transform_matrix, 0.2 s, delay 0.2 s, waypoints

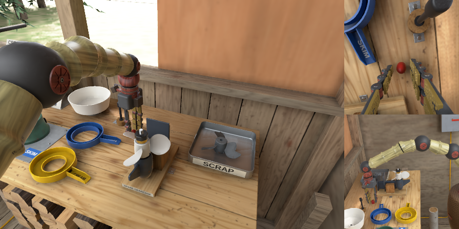R 775 -128 33, -1 0 -100, 88 -47 -1, 40. Camera 71 -291 579, 83 0 -55, 2 -100 3
matrix: 0.473 0.881 -0.011 0.775 0.881 -0.473 0.001 -0.128 -0.005 -0.010 -1.000 0.033; gripper: 0.040

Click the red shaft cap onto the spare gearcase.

matrix: 0.473 0.881 -0.008 0.774 0.881 -0.473 0.000 -0.129 -0.004 -0.007 -1.000 0.025
